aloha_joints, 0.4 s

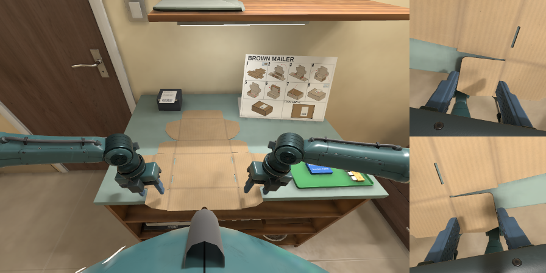R joints 67 52 -93 114 72 -68 63, 383 -169 46, 1 17 -99, 1 -99 -17, 55. L joints 83 50 -112 115 77 -59 69, 377 171 48, 0 -16 -99, 2 -99 16, 55. Torso joints 453. Base. Head 0 45. Camera 111 0 563, 71 0 -71, 0 -100 0
[1.444, 0.873, -1.952, 2.006, 1.339, -1.027, 1.199, 0.50, 1.175, 0.901, -1.627, 1.983, 1.264, -1.182, 1.102, 0.50, 0.453, 0.000, 0.000, 0.000, -0.001, 0.785]

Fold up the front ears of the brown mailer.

[1.337, 0.985, -1.916, 1.957, 1.463, -0.793, 0.950, 0.50, 1.072, 0.999, -1.581, 1.927, 1.414, -0.946, 0.865, 0.50, 0.453, 0.000, 0.000, -0.001, -0.003, 0.785]
